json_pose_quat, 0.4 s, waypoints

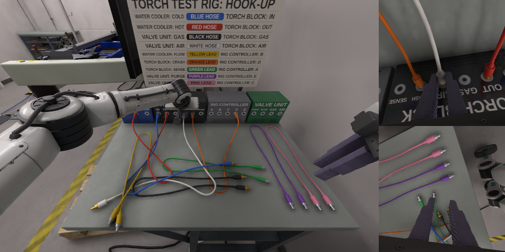R 339 -341 181, 11 17 -98, -85 53 0, 27. L 724 10 76, 60 -3 -80, 4 100 0, 14. Base. Head -2 41. Camera 155 -2 489, 76 -2 -65, -3 -100 0
{"right": {"position": [0.339, -0.341, 0.181], "rotation": [0.088, -0.480, 0.871, 0.047], "gripper": 0.027}, "left": {"position": [0.724, 0.010, 0.076], "rotation": [0.318, 0.020, 0.948, -0.008], "gripper": 0.014}, "base": [0.000, 0.000, 0.000], "head": [-0.027, 0.710]}

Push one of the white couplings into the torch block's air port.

{"left": {"position": [0.723, 0.010, 0.075], "rotation": [0.317, 0.021, 0.948, -0.008], "gripper": 0.000}}
